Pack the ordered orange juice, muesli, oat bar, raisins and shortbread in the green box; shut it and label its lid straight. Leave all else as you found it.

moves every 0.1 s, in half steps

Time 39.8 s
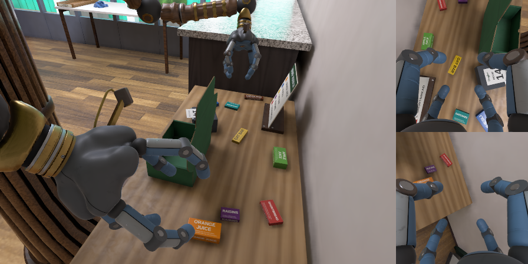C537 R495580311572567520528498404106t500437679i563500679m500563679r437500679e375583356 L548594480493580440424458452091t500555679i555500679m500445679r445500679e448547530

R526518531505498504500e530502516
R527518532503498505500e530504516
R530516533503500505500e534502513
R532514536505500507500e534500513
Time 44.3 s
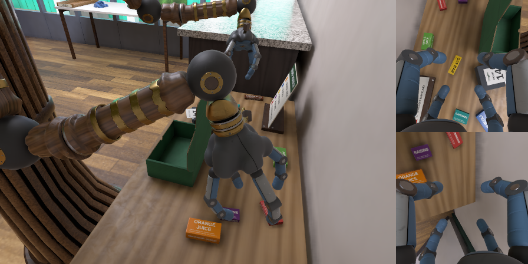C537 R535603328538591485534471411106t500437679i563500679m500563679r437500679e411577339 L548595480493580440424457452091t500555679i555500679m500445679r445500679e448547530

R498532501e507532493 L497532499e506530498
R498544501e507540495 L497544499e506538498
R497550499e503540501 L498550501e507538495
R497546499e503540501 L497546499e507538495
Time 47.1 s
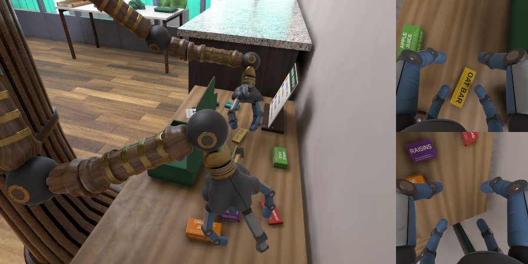C537 R535630328538591485534471411106t500437679i563500679m500563679r437500679e411604338 L556645455493580440423457452091t500555679i555500679m500445679r445500679e458572511

L496498501500500500500
hold
L497502499t500497500i497500500m500503500r503500500
L498514501t500496499i495500499m500505499r505500499
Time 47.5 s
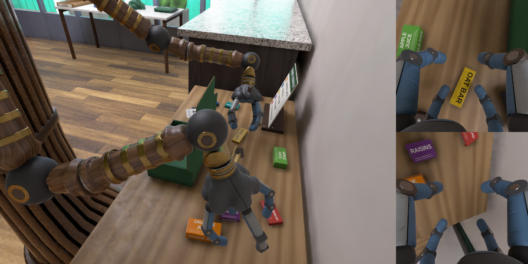C537 R535630328538591485534471411106t500437679i563500679m500563679r437500679e411604338 L556646455493580440423457452090t500554679i555500679m500445679r445500679e458572511

L496528501t500498500i498500500m500502500r502500500
L492536503i499500500m500501500r501500500
L493536505t500498500i498500500m500502500r502500500
L495528503i496500499m500504499r504500499
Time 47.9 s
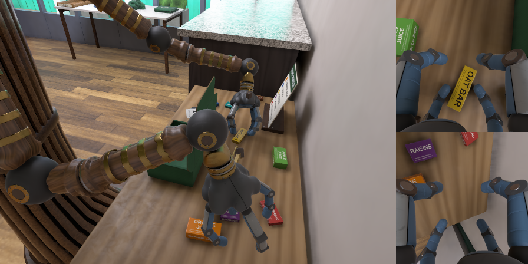C537 R535630328538591485534471411106t500437679i563500679m500563679r437500679e411604338 L555653456492580440423457453084t500552679i552500679m500448679r448500679e459572509

L497522502t500494498i492500498m500508498r508500498
L498516504t500496500i496500500m500504500r504500500
L496510505t500491501i493500501m500507501r507500501
L496504505t500490501i491500501m500509501r509500501
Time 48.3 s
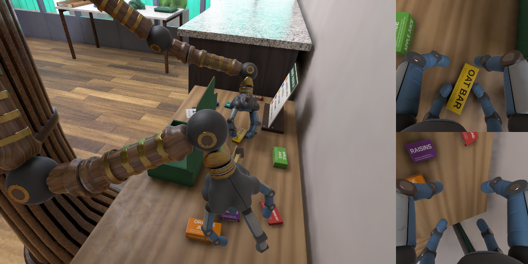C537 R535630328538591485534471411106t500437679i563500679m500563679r437500679e411604338 L555657456493580440423457453071t500546679i546500678m501455678r455501678e460571507

L495504503t500489500i489500501m499510501r510499501
L497504502t500489500i488500500m499511501r511499501
L497502502t500495500i495500500m499505500r498499500
L496502501t500496500i495500500m498506500
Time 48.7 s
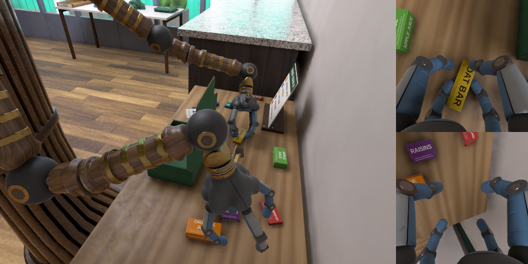C537 R535630328538591485534471411106t500437679i563500679m500563679r437500679e411604338 L556658457493580440423457452049t500532679i533500679m503464680r463503680e461570507

L494502502t500499499i497500499m497505498r506497498
L495502503t500496498i493500497m498508496r511497497
R498498501 L495502503t500494497i490500495m497512495r516497496
L497502502m497511495
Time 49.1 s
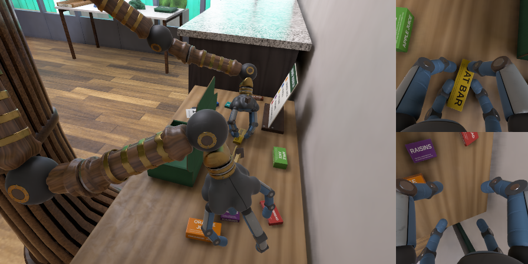C537 R535630328538591485534471411106t500437679i563500679m500563679r437500679e411604338 L556659457493580440423457452042t500529677i527500676m504467678r466505678e461570507

L497500502t500496499i494500498m496511496
Lt500498499
L496494501
L496482501r510493496
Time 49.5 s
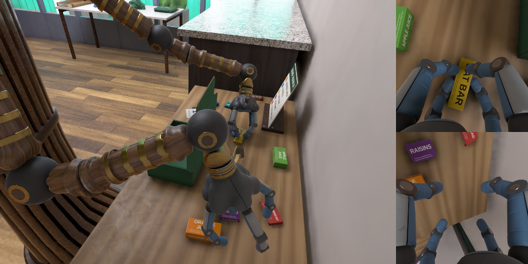C537 R535630328538591485534471411106t500437679i563500679m500563679r437500679e411604338 L556659458493580440423457452037t500525675i521500674m505469678r469507678e461570507

L497470502e504492512
L495458503m495510496
L497450502
L496458501
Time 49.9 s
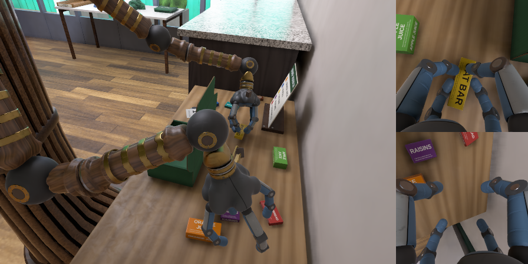C537 R535630328538591485534471411106t500437679i563500679m500563679r437500679e411604338 L555651458493580441423458452037t500525675i521500674m505468678r469507678e458572512

L497466499
L498482501
hold
hold
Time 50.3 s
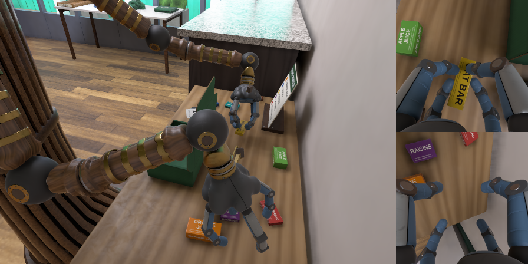C537 R535630328538591485534471411106t500437679i563500679m500563679r437500679e411604338 L555647458493580440423457452037t500525675i521500674m505468678r469507678e458572513

hold
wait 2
L496496501
L495496503
hold
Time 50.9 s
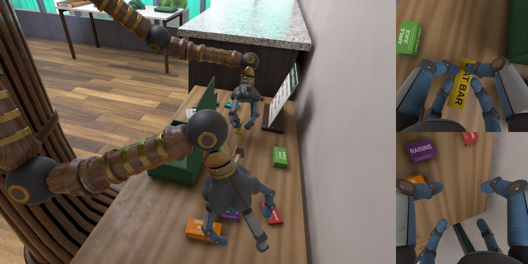C537 R535630328538591485534471411106t500437679i563500679m500563679r437500679e411604338 L555646458493580440423457452037t500525675i521500674m505468678r469507678e458572513

hold
hold
L497508499
L497520499
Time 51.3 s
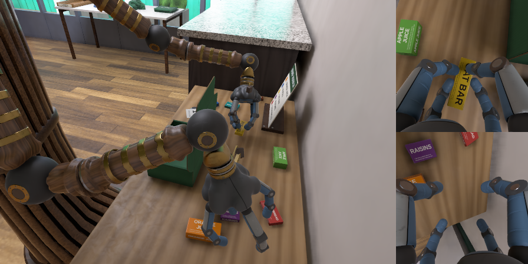C537 R535630328538591485534471411106t500437679i563500679m500563679r437500679e411604338 L555647458493580440423457452037t500525675i521500674m505468678r469507678e458572513

L497526499
L497526499
L496528501
L496526501
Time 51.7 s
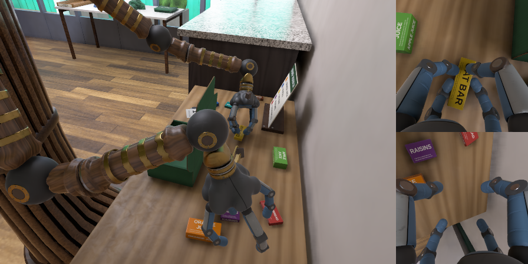C537 R535630328538591485534471411106t500437679i563500679m500563679r437500679e411604338 L555655458492580440423457453037t500525675i521500674m505468678r469507678e459571510

L497524502
L498520501i501500500m496510496r509496496
L496508498t500507502i507500502m496503498r502496498
Lt500518503i520500504m496490500r489496500
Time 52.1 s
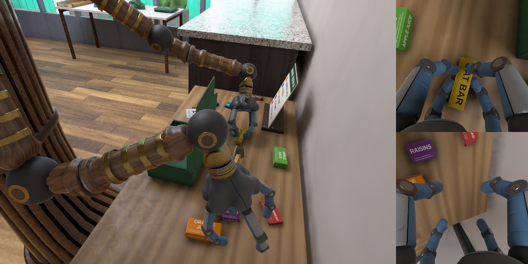C537 R535630328538591485534471411106t500437679i563500679m500563679r437500679e411604338 L555658458492580440423457453041t500528676i525500675m505468677r469507677e461570508

L494494499t500524503i528500504m496481501r480496501
L495492496t500519502i523500503m496481502r480496502
L495490496m497483501r487496501
L496490498t500504500m497486501r491495501
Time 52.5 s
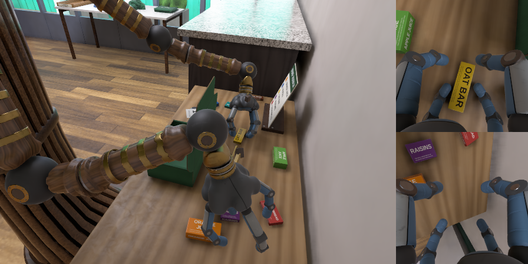C537 R535630328538591485534471410106t500437679i563500679m500563679r437500679e411604338 L555657457493580440423458452080t500551679i550500679m501451678r451502678e460571508

L496482498i502500500m497489501r494496501
L496470498m498492501r495497501
L496460498m500501501r500500501
L496454498m501505500r502501500
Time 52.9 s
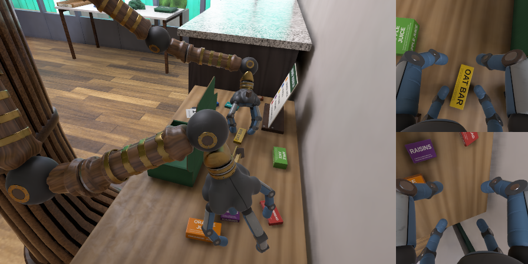C537 R535630328538591485534471411106t500437679i563500679m500563679r437500679e411604338 L555650456493580441423458452089t500551679i551500679m499443679r446499679e458573510

L496458498m501506500
L496468498e508488509
L497484499
L498494501r501500500
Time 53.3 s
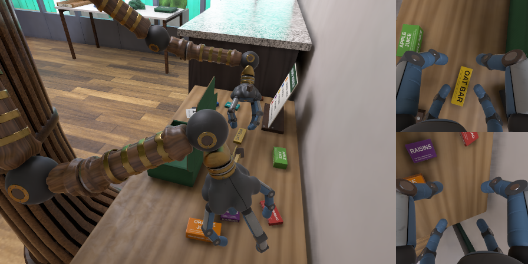C537 R535630328538591485534471411106t500437679i563500679m500563679r437500679e411604338 L555645456493580441423457452084t500551679i551500679m500448679r448500679e457572513

hold
hold
L496516501504504499500t500498500i498500500m500502500r502500500
L494536499509508499500t500497500i495500499m500505499r505500499
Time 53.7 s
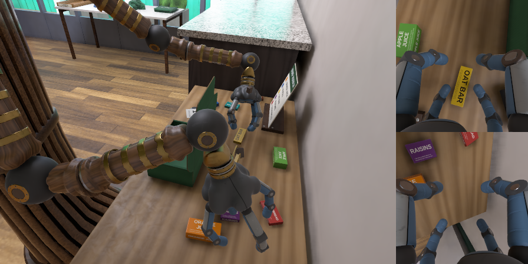C537 R535630328538591485534471411106t500437679i563500679m500563679r437500679e411604338 L555646456492581442422458453083t500551679i551500679m500448679r449500679e458572512

L496542498510510498500t500498500i499500500m500502500r502500500
L496540498510508498500t500498500i496500499m500504499r505500499
L496532501508504497500i498500500m500501500r502500500
L495522503t500498499i497500499m500503499r503500499
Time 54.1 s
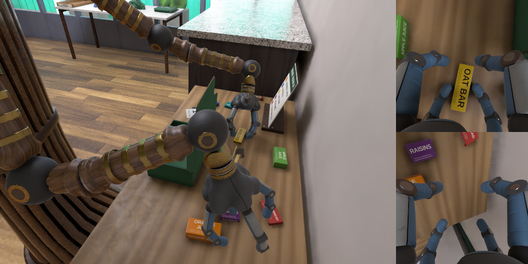C537 R535631328538591485534471411106t500437679i563500679m500563679r437500679e411604338 L555656456490585448419462455076t500548679i547500678m500452678r453500678e461570508

L496514505t500495498i493500498m500507498r507500498
L498510504500500500500t500496500i496500500m500504500r504500500
L498506504t500492501i492500501m500507501r508500501
L496504505t500491502i491500502m500508502r508500502
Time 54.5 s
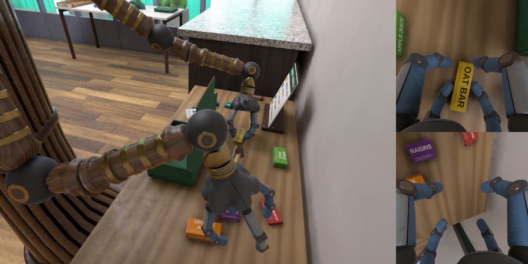C537 R535630328538591485534471411106t500437679i563500679m500563679r437500679e411604339 L555658457490585448419463455062t500541679i540500679m501460678r461501678e462569506

L495504503t500490501i490500501m499509502r509499502
L495504503t500500499i500500499m499499500r499499500
L495504503t500500498i498500497m498501498r502498498
L497504502t500498497i495500496m497505496r505497496
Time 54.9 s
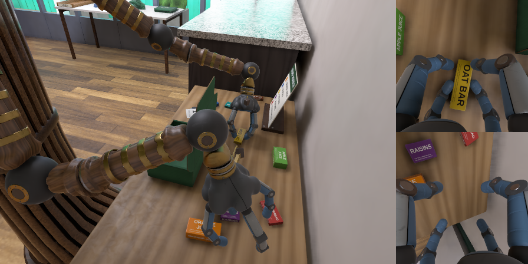C537 R535630328538591485534471411106t500437679i563500679m500563679r437500679e411604338 L555659457490585448419463455053t500537678i535500677m503465677r466503677e462569506

Lt500495498i492500497m497507497r507497497
L496498501t500495499i493500498m497507498r508497497
L494484502t500497499
L496468501
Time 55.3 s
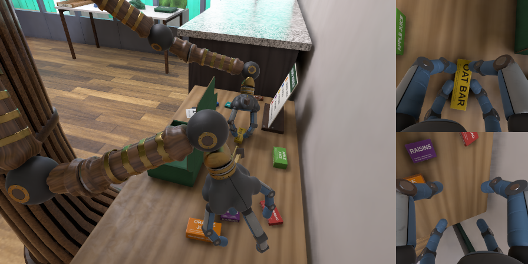C537 R535631328538591485534471411106t500437679i563500679m500563679r437500679e411604338 L555657458490585448419462455046t500531676i527500675m503466677r468504676e462569507

L497456502
L497452502
L497458499
L497468499
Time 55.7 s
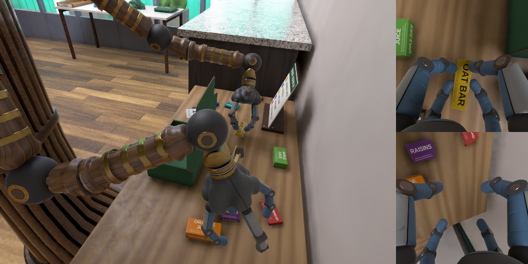C537 R535630328538591485534471411106t500437679i563500679m500563679r437500679e411604339 L555648458490585448419463455046t500531675i527500675m503466677r468504676e460570511

L496482501
L496492501
hold
hold
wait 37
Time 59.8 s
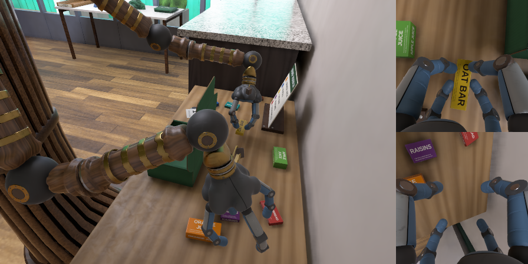C537 R535630328538591485534471411106t500437679i563500679m500563679r437500679e411604338 L555647458490585448419462455046t500531675i527500675m503466677r468504676e459571511

R499500503495494503500t500501500 L491496508501506494500
R505502507489486505500t500504499i495500499m500495499r505500499 L487492516499514488500
R508502509485478506500t500502500i498500500m500498500r502500500 L481490525497522482500e483510529
R510504510481472508500t500502500i498500500m500498500r502500500 L480486531497528478500
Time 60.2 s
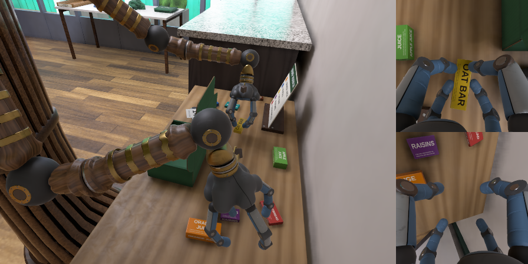C537 R536631329536591482544466417101t500440678i560500678m500560678r440500678e413603337 L553646461492585449412469463046t500531675i527500675m503466677r468504676e456573516

R511504509480470509500t500505499i494500499m500494499r506500499 L478484535498528477500
R511504509480472509500t500501500i499500500m500499500r501500500 L477482533500528478500
R511504509481472511500t500504499i494500499m500494499r506500499 L480482534500528478500
R511506509481470511500t500499501i501500501m500501501r499500501 L478482535498530477500
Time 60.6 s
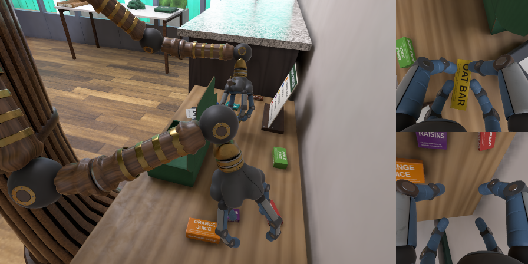C537 R539633331534591476564459435096t500442678i557500678m500557678r443500678e417601334 L548642468496586449402486484046t500531675i527500675m503466677r468504676e448578523

R513506508481470511500 L478482535498530477500
R512506511482472510500e527482476 L478480535500528478500
R514506513481472511500 L478480535500528478500
R512504511481472511500 L478478535500528478500
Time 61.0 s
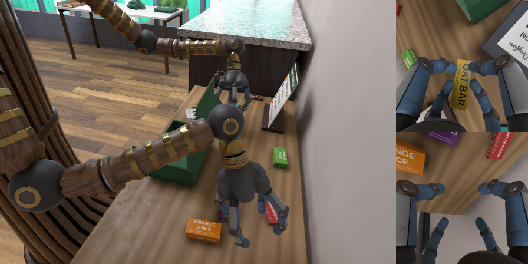C537 R542635333532590469580457458097t500441679i558500679m500558679r442500679e422598329 L544638476501586449400505507046t500531675i527500675m503466677r468504676e440582529

R514504513482472513500 L478478535500528478500
R515506511483472514500 L476480536500528478500
R516506513483472514500 L476480536501528477500e478500528
R515506514483472514500 L475480534502528479500
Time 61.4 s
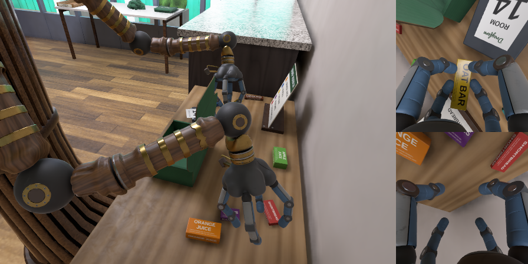C537 R546636336530588463591462483097t500441679i558500679m500558679r442500679e428593326 L539634484505586449407522528045t500531675i527500675m503466677r468504676e433584535

R516506516483474514500 L475478534502528479500
R517504515483474517500 L474478533501530477500
R517504515483472517500 L474478533501530477500
R519506516485472517500e549468493 L474478530502528479500
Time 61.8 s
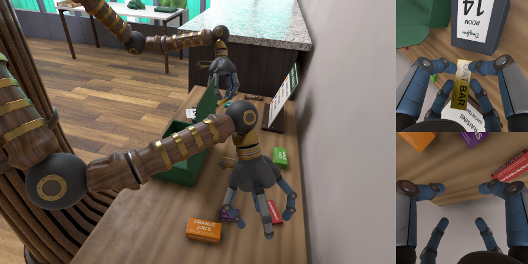C537 R550638339527586457596473508097t500441679i558500679m500558679r442500679e437588325 L534629492509586449421537548045t500531675i527500675m503466677r468504676e425586539

R518506519485474517500 L474478530504528478500
R519504516484474519500 L473478531504528478500
R520506518485474520500 L472478529504528478500
R520504518488476521500 L472478527504528478500
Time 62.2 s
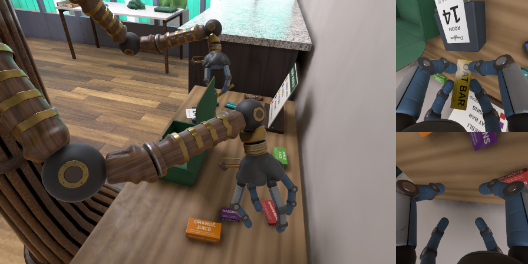C537 R555639343524584452595491530097t500441679i558500679m500558679r442500679e447581325 L529625498514585449441548565045t500531675i527500675m503466677r468504676e417588543

R519506521488476521500 L472478527504528478500
R521506520486474522500 L471478525505528479500
R521504520487474524500 L470478523505528479500e474498518
R521504520489476522500 L469478522507528478500e473498517
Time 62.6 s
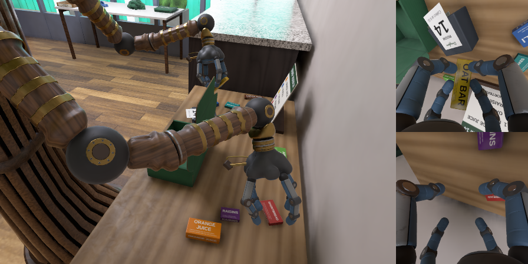C537 R560641347519583447587511548097t500441679i558500679m500558679r442500679e458574330 L523620504517584449466553577045t500531675i527500675m503466677r468504676e410589546

R521506520489476522500 L469478519507528478500e473500514
R521506520490476524500 L470480516507528478500
R521506520491476526500 L470480516507528478500
R521506520491478526500 L470478513507528478500
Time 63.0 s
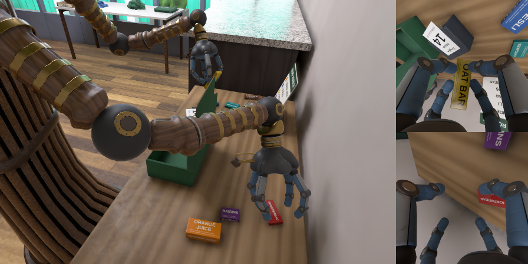C537 R565643351513581443572532561097t500441679i558500679m500558679r442500679e467566339 L517616508522584450493552585045t500531675i527500675m503466677r468504676e402591547

R517504517492482520500 L470480509510528479500
R512502514496486515500 L469482507510526479500
R503502505498492508500 L469482504510526479500
L468482500511528480500
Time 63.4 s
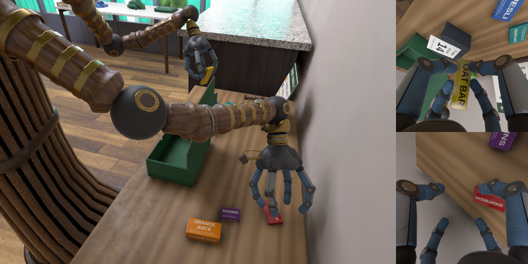C537 R568644355509580440561543567097t500441679i558500679m500558679r442500679e473562347 L510612511526583451520545587045t500531675i527500675m503466677r468504676e395592548

L469482497512528479500
R498498497 L472484495512528479500
L473486492512528482500e480496509
L470486489512528482500e480496509
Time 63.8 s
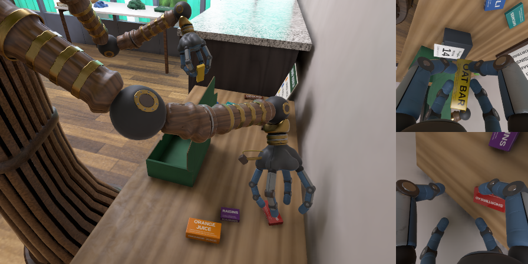C537 R568644354509580440561543567097t500441679i558500679m500558679r442500679e473562347 L505609510529584453542533585045t500531675i527500675m503466677r468504676e389593548

L473488485514528481500
L475490481514528481500
L474490477515528483500
L475492474515526483500
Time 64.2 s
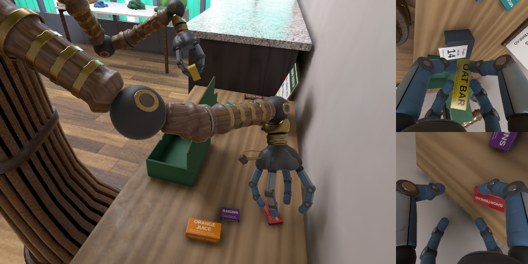C537 R568644354509580440561543567097t500441679i558500679m500558679r442500679e473562347 L499606506532584456566514574045t500531675i527500675m503466677r468504676e384594548

L477494470515526483500
L480494468516528481500
L482496464517528483500
L481500459516528484500
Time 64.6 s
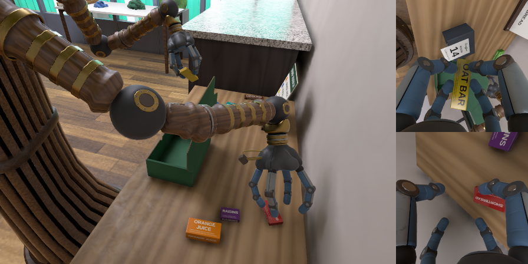C537 R568644354509580440561543567097t500441679i558500679m500558679r442500679e473562347 L495606499535585460581495559045t500531675i527500675m503466677r468504676e380594548

L484502455516528484500
L485502454519528485500
L487506450520528486500
L491508448519526485500
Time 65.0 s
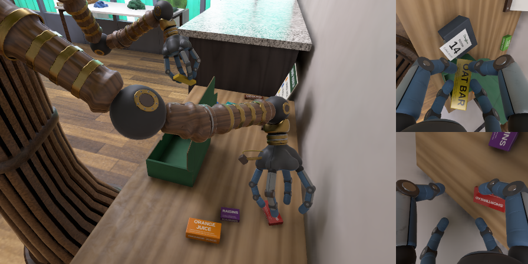C537 R568644354509580440561543567097t500441679i558500679m500558679r442500679e473562347 L492607489536586465590478538045t500531675i527500675m503466677r468504676e380592551

L492510447519526485500
L493512444520528486500e529494507
L493514441520528486500e536496502
L496516442518528487500e541494503
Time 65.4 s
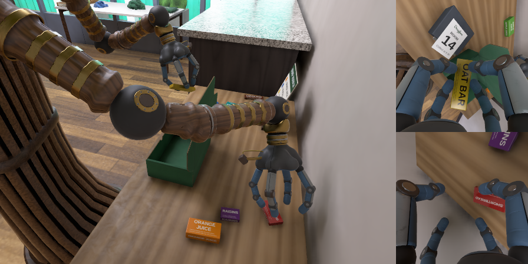C537 R568644354509580440561543567097t500441679i558500679m500558679r442500679e473562347 L491610477539587470592463514045t500531675i527500675m503466677r468504676e385590553

L499520440519528489500e547492501
L501524438521526488500e551494496
L501526438521526488500e553494492
L502526440521528488500e556494490
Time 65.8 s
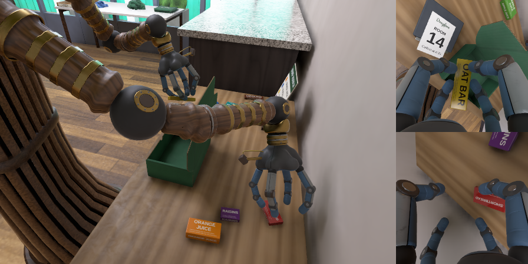C537 R568644354509580440561543567097t500441679i558500679m500558679r442500679e473562347 L492616464541588476589455488045t500531675i527500675m503466677r468504676e396589553

L503530442520528491500e559494486
L505534441520528491500e560496481
L506538442520528491500e558496479
L506542445520528491500e557494477
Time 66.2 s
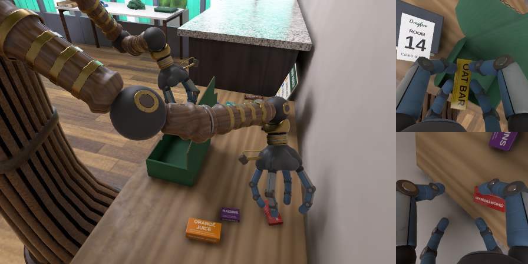C537 R568644354509580440561543567097t500441679i558500679m500558679r442500679e473562347 L493623453542589481581454464045t500531675i527500675m503466677r468504676e409588549

L507544447520528491500e556492476
L506548449520528491500
L507554454520528491500e575468489
L507560461520530491500e585458492
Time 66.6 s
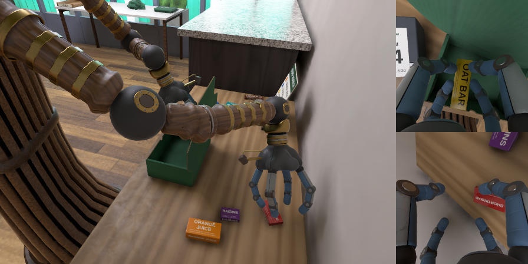C537 R568644354509580441561543567097t500441679i558500679m500558679r442500679e473562347 L496635440545588487565458437045t500531675i527500675m503466677r468504676e423584544

L507568468521530492500e585452490
L503574476520528494500e570460485
L502568489513520494500
L498560497505512497500
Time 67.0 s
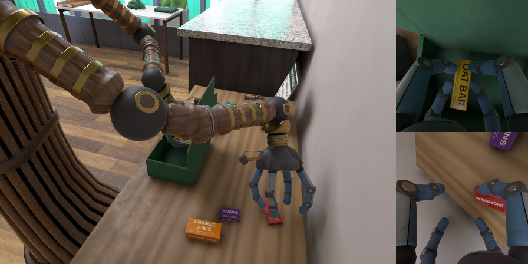C537 R568644354509580441561543567097t500441679i558500679m500558679r442500679e473562347 L498650435547588491550465421045t500531675i527500675m503466677r468504676e437577541

L496544501
L497530502r505496498
L501512502500500500500t500503501i504500501m497502499r501496499
Lt500509502i512500503m497495501r493496501
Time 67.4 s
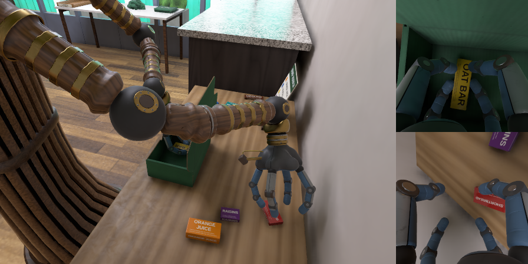C537 R568644354509580441561543567097t500441679i558500679m500558679r442500679e473562347 L498659435548587490547466419046t500531676i527500675m503466677r468504676e437577540

L502494499t500512503i516500504m497490502r488496502
L502492499t500510502i514500503m497489502r489496502
Lm497490502r490497502
Lt500502501m498492502r492498502
